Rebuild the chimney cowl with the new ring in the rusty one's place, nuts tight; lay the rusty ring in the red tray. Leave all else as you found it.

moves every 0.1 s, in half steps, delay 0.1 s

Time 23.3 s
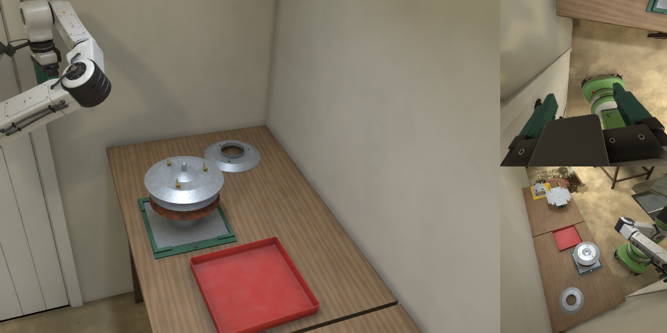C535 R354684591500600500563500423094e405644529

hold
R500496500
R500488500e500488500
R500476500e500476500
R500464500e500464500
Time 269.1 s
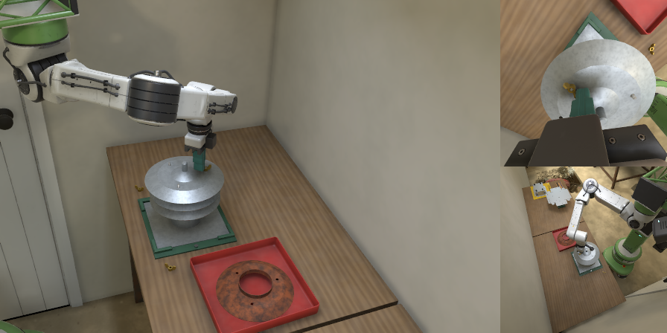C535 R473714542500600500468500405000e458620469

R506500540
R521500535
R532500524
R539500505
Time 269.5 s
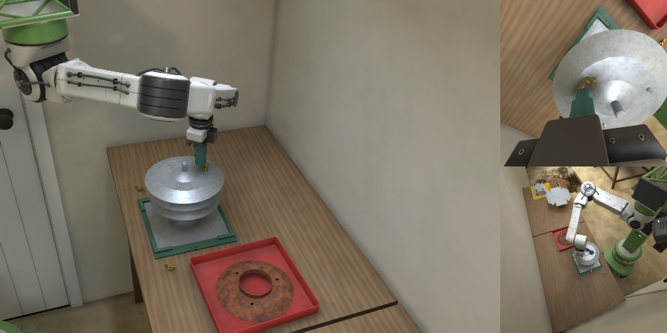C535 R475714549500600499468499405000e462621475

R543500491
R542500479
R529500470
R510498464
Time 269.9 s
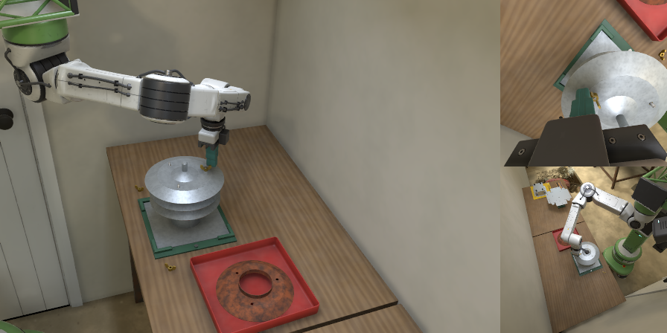C535 R483714548500600500468500405000e462622475

R494498460
R478500463
R466500477
R459500496
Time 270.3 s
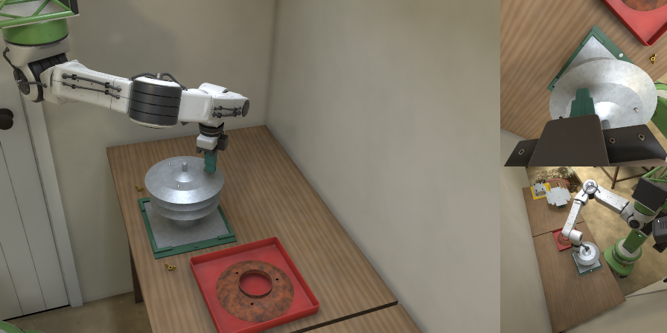C535 R481714539500600500468500405000e458621469

R457500511
R460500521
R470498526
R482498518
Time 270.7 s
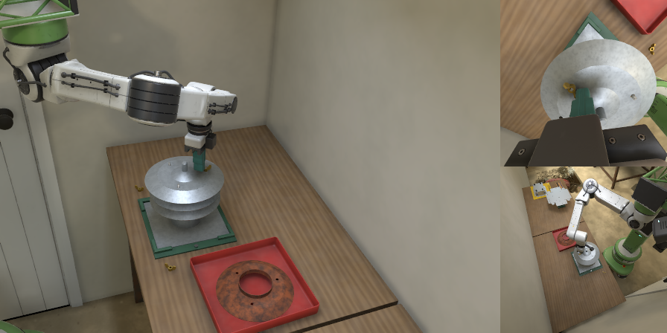C535 R473715542500600500468500405000e458620469

hold
R499500502
hold
R501498502500500500514
R501488502
R503478503502500499518
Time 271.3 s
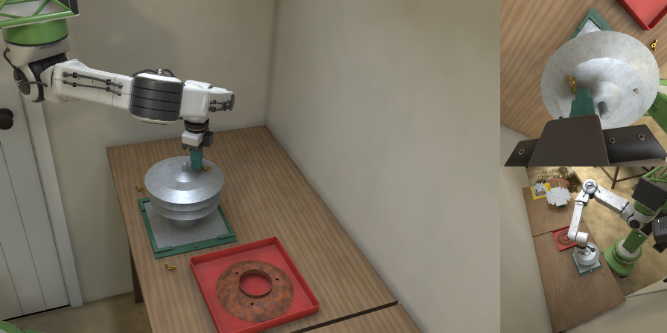C535 R472714543500600499468499405000e459620470

R516478505502500499500
R530486508
R530502503
R526510503
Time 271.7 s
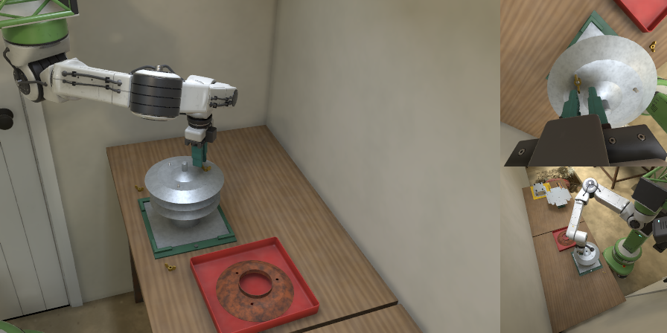C535 R474711544500600500468500405018e459618471

R515516502
R504518501
R500512500
hold
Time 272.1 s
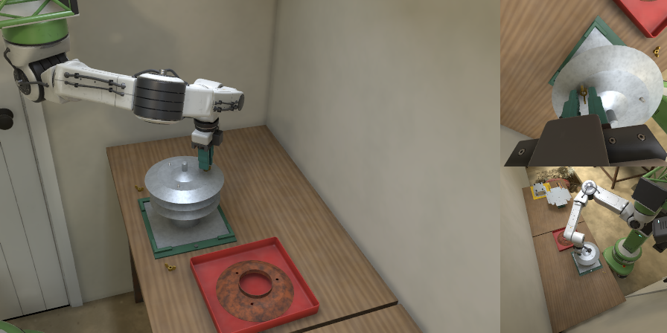C535 R478714544500600500468500405018e460621472

hold
R499500498500500500482
hold
hold
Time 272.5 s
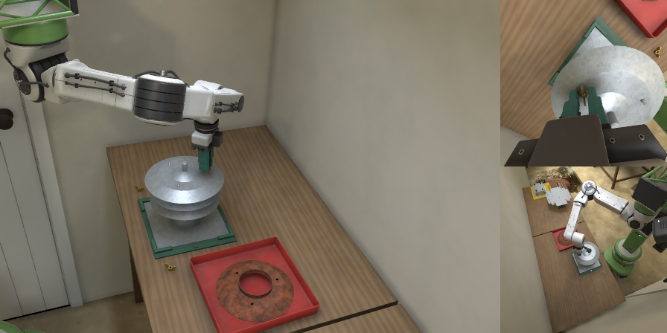C535 R478715544500600500468500405018e460621472

hold
hold
hold
hold
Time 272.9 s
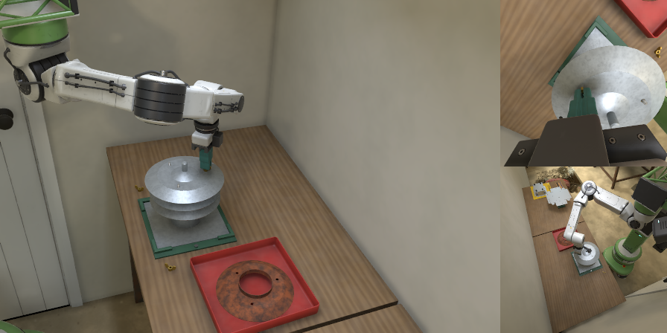C535 R478715544500600500468500405003e460621472

hold
R498498499500546500500
R498498499500590500500
R498498501500610500500
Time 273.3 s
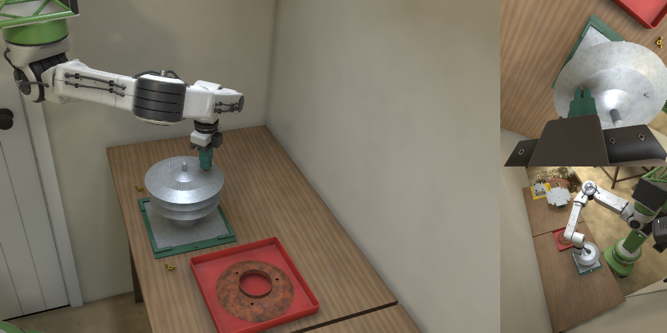C535 R478715544500600500448500414002e460621472

R500498500501612502500
R500498500501612502500
R500498500500608500500
R500498500500584500500
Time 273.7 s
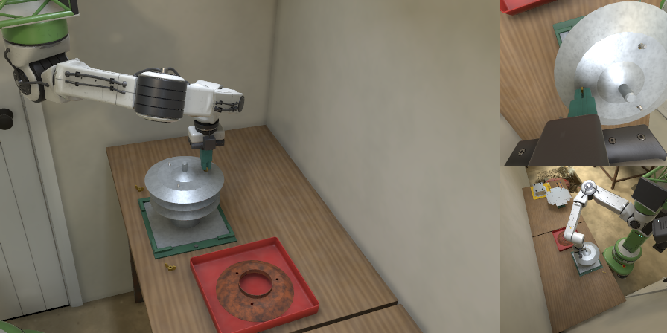C535 R478715544500600500405500468002e460620473

R500498500500556500500
R500500500500482500500
hold
hold
